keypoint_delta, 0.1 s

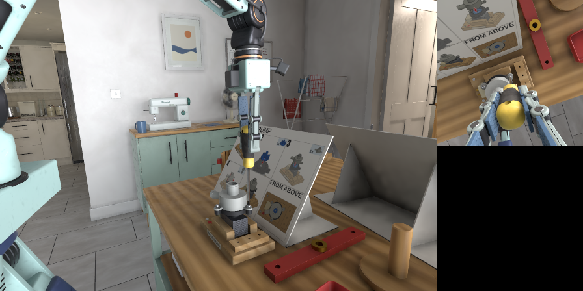R 69 109 570, 0 100 0, 36 0 -93, 30. Base. Camera 374, -1 20 98, 100 4 0

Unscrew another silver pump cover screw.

R501502500497500490499500510 B500500500
